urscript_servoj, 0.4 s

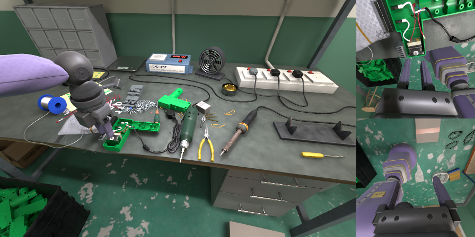R joints 17 126 27 117 -43 98 -143, 263 -233 250, 0 0 -100, 0 -100 0, 68. L joints -48 125 53 94 107 -77 -167, 412 251 76, 1 -1 -100, -31 -95 1, 20. Torso joints 199. Camera 162 12 376, 74 11 -67, 14 -99 0
servoj([0.2914, 2.1932, 0.4674, 2.0385, -0.7533, 1.7128, -2.4920]) # right
rq_move(0) # right
servoj([-0.8448, 2.1836, 0.9257, 1.6370, 1.8676, -1.3511, -2.9084]) # left
rq_move(180) # left
set_torso([0.199])

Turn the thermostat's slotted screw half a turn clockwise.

servoj([0.2888, 2.1943, 0.4676, 2.0369, -0.7538, 1.7118, -2.4930]) # right
servoj([-0.7327, 2.1040, 0.9270, 1.7213, 1.8820, -1.4511, -2.8968]) # left
